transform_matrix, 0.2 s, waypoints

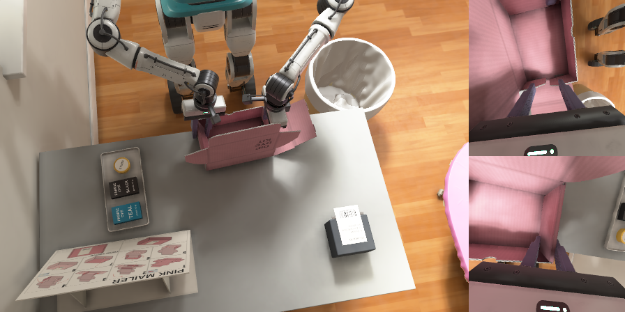R 516 -111 801, 15 -15 -98, 4 -99 16, 33. L 554 113 847, 1 -1 -100, -100 0 -1, 61. Base. Camera 1061 -127 2083, -33 8 -94, 19 98 2
right matrix: 0.988 0.042 0.152 0.516 0.066 -0.986 -0.152 -0.111 0.143 0.160 -0.977 0.801; gripper: 0.033
left matrix: 0.005 -1.000 0.008 0.554 -1.000 -0.005 -0.009 0.113 0.009 -0.008 -1.000 0.847; gripper: 0.061
base: 0.000 0.000 0.000

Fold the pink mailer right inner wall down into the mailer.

right matrix: 0.988 0.043 0.150 0.516 0.067 -0.984 -0.164 -0.117 0.141 0.172 -0.975 0.799; gripper: 0.000
left matrix: 0.010 -1.000 -0.002 0.554 -1.000 -0.010 -0.001 0.118 0.001 0.002 -1.000 0.839; gripper: 0.062
